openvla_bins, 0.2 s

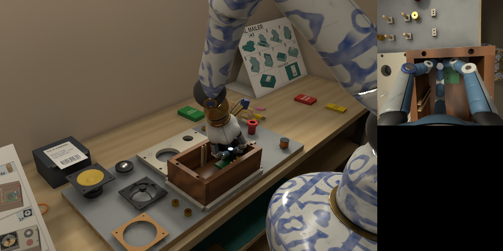R 116 68 926, 27 57 77, 22 75 -63, 13, tips 0 -15 146, 14 7 146, -12 7 145. Base. Camera 584, 0 -87 -49

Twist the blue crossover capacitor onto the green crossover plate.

129 129 130 124 124 128 0 128 128 128 127 128 127 128 128 128 128 128 128
